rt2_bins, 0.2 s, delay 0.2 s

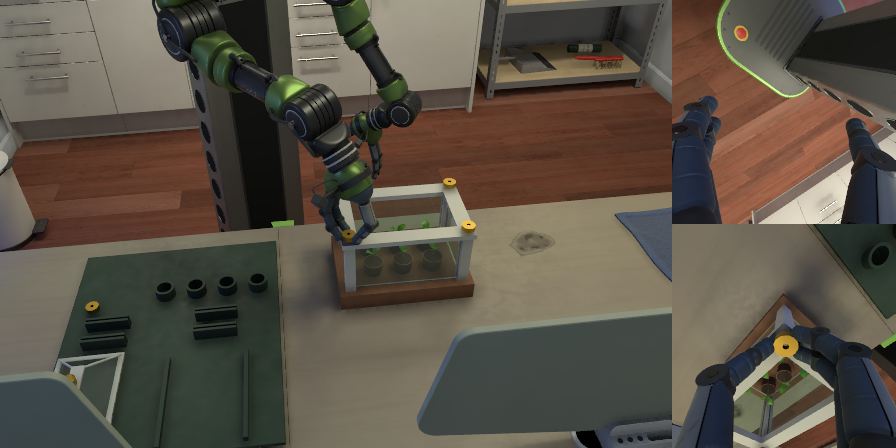R 569 -105 928, 0 0 -100, -93 -37 0, 16, tips 0 -17 145, 12 16 146, -12 16 146. L 78 218 704, -28 -20 -94, -77 -53 34, 126, tips 0 75 145, 12 -74 147, -12 -74 147. Base. Camera 1292 -554 1640, -67 39 -63, 52 85 -3

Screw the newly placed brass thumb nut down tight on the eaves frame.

0 128 128 128 128 128 179 205 128 125 128 128 130 128 128 131 129 128 128 128 128 128 128 0 128 128 128 128 128 128 128 128 128 128 128 128
